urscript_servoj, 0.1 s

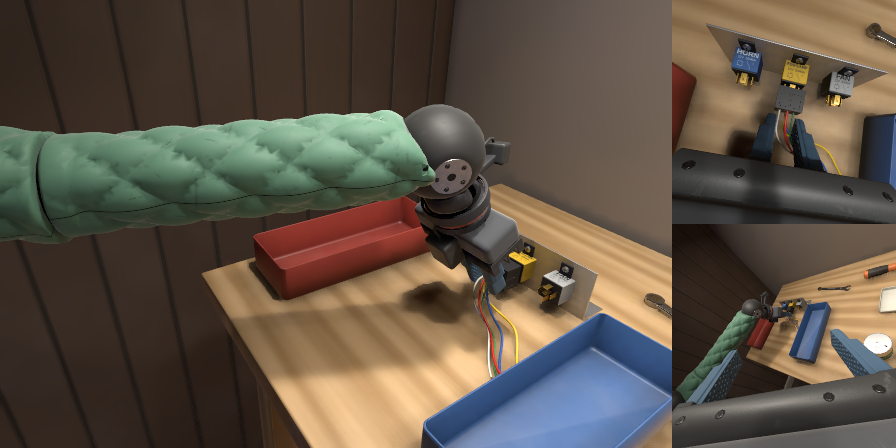R joints 29 55 -47 127 42 -32 -135, 687 -131 326, 62 68 -39, 53 -73 -43, 110. L joints 34 22 -34 73 22 -65 25, 962 249 38, 50 0 -87, 0 -100 0, 21. Torso joints 888. Camera 554 -68 373, 46 75 -48, 85 -52 0
servoj([0.5026, 0.9654, -0.8238, 2.2202, 0.7351, -0.5559, -2.3544]) # right
rq_move(0) # right
servoj([0.5956, 0.3812, -0.5978, 1.2655, 0.3900, -1.1328, 0.4425]) # left
rq_move(206) # left
set_torso([0.888])

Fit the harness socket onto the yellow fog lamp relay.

servoj([0.6047, 0.3761, -0.5979, 1.2498, 0.3920, -1.1286, 0.4364]) # left
